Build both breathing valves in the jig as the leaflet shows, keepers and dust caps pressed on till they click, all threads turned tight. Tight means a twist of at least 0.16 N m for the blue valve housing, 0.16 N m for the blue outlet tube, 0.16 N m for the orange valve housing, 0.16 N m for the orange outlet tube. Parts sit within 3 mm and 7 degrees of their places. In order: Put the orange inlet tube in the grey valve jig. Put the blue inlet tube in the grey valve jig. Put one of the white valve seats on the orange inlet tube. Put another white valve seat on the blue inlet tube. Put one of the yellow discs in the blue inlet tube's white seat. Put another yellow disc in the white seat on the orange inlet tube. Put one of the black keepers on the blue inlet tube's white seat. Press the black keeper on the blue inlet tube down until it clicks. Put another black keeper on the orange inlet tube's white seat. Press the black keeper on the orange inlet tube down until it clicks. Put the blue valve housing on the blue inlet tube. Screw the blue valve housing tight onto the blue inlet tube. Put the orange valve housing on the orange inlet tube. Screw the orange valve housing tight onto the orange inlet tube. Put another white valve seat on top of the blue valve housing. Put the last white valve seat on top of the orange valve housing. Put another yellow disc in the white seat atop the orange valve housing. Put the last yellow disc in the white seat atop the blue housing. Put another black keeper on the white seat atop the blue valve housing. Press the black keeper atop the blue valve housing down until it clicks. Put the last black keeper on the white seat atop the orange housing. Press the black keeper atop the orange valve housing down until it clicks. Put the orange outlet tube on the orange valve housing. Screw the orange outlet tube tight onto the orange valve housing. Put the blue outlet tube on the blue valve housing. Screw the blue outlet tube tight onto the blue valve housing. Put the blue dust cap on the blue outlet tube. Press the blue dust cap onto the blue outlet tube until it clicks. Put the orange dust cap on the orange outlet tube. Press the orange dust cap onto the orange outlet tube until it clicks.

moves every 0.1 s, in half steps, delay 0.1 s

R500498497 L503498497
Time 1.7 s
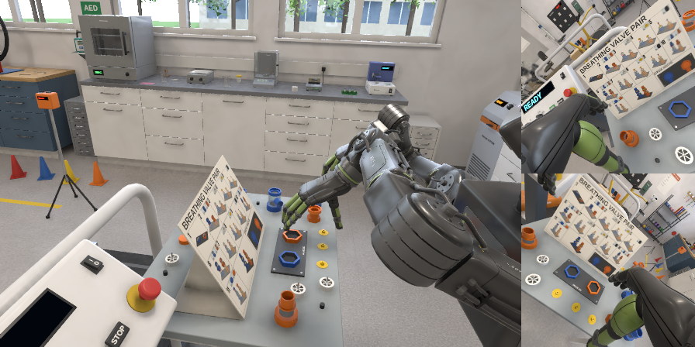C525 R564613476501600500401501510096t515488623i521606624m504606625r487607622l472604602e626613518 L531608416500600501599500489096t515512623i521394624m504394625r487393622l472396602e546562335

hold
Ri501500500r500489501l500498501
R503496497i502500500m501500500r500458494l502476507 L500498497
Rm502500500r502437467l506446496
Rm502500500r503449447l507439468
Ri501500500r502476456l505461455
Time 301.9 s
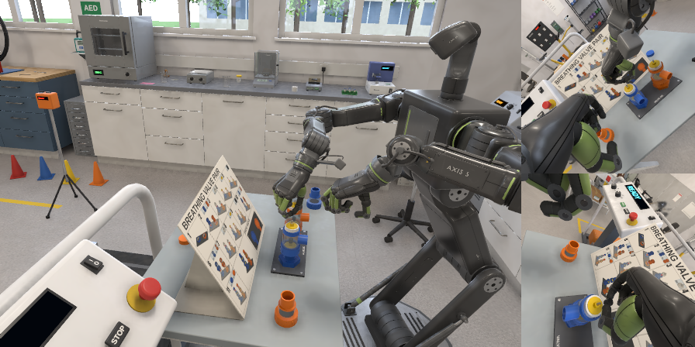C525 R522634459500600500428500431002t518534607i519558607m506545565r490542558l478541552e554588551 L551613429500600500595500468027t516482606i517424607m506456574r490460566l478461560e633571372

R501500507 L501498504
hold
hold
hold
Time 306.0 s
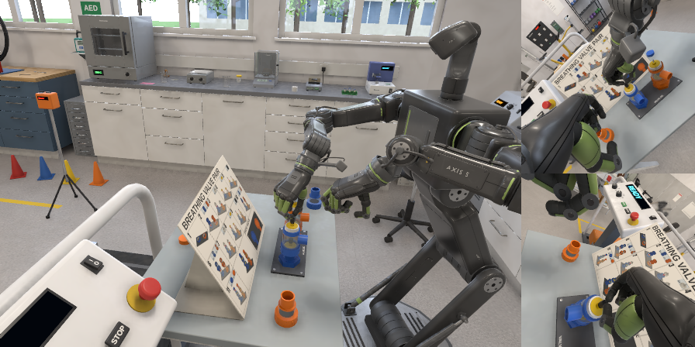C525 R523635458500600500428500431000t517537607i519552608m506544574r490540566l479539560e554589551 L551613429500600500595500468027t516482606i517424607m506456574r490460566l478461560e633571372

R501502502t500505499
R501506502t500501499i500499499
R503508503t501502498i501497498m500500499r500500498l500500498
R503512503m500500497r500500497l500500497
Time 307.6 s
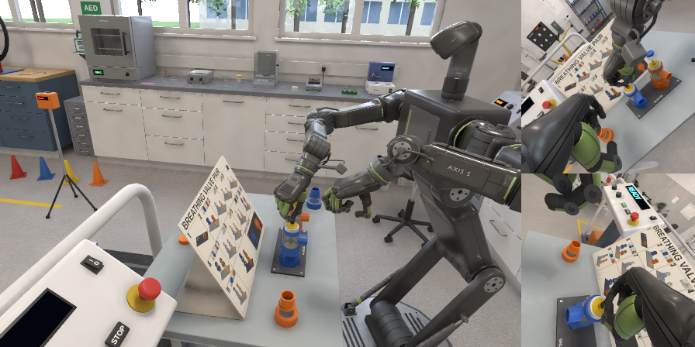C525 R523636458500600499428499431000t517541605i520550606m507544563r490541557l478541551e554589551 L552613429500600500595500468027t516482606i517424607m506456574r490460566l478461560e633572372

R502474506r500501499 L501496504500500500500
R504476505t505524481i506479481e499496496
R505488503t504523483i505480483m500500501 L507496505
Rr499501500l500500501
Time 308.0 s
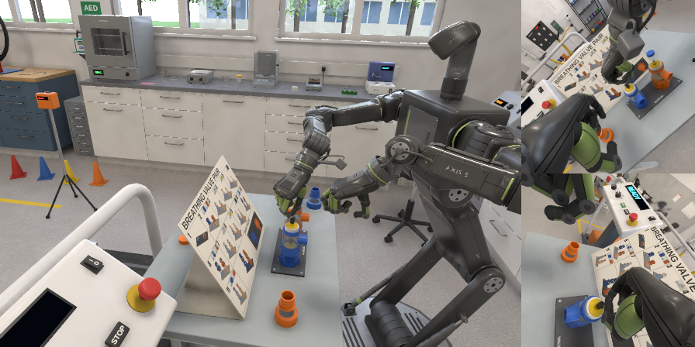C525 R523633458500600500428500431000t517541606i519550607m507545563r490542556l478542551e554588551 L551613429500600500595500468027t516482606i517424607m506456574r490460566l478461560e633572372

hold
Rt504522483i505480483r500500501
Rt504520485i505482485
Rt503517487i504485487m500501497r500501498l500501498
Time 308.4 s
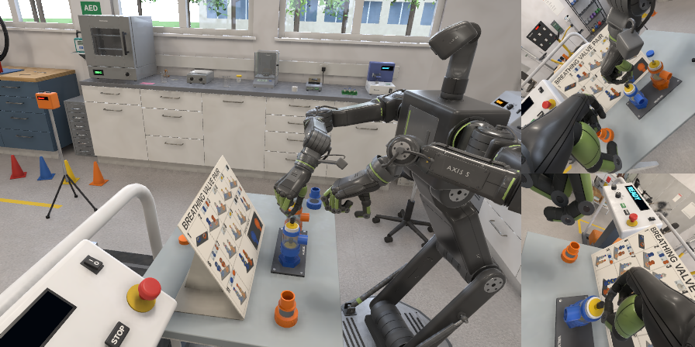C525 R523633458500600500428500431000t517542606i519551607m507545563r490543557l478542552e554588551 L551613429500600500595500468027t516482606i517424607m506456574r490460566l478461560e633572372

Rt503514489i504487490r500501498
Rt502511491i503489492r500501498
Rt502508493i503492494m500501498r500501498l500501498
R503480503t501503496i502497497m500501498
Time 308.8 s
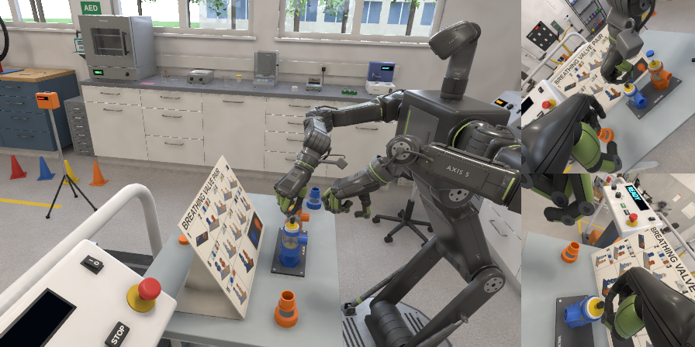C525 R523633458500600500428500431000t517541606i519550607m507546560r490544554l478543549e554588551 L551613429500600500595500468027t516482606i517424607m506456574r490460566l478461560e633572372

R503456503t500499499i500502500
R503436503m500499503r500499502l501498502
R503426503t500499500i499502501m500498505r500499504l501498504
R504442502m500498506r500498505l501498505
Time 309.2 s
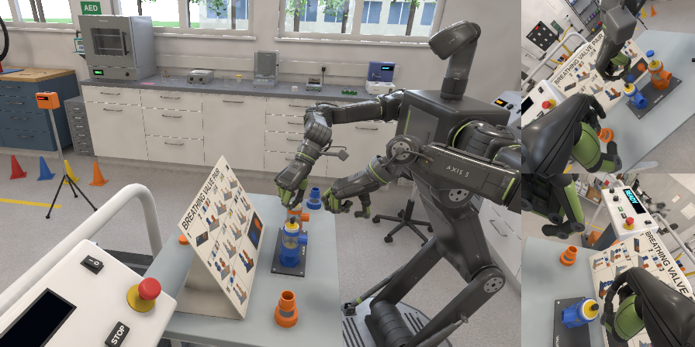C525 R523623459500600500428500431000t517539605i520552607m507546561r490543555l478542549e553581551 L551613429500600500595500468027t516482606i517424607m506456574r490460566l478461560e633572372

Rt502511493i503490493m500499505r500499504l501499504
R501494502t504521485i505481484r500499502l501499502
Rt505525480i507478480m499500500r500500499l500500499
Rt504520485i505483486m500500497r500501497
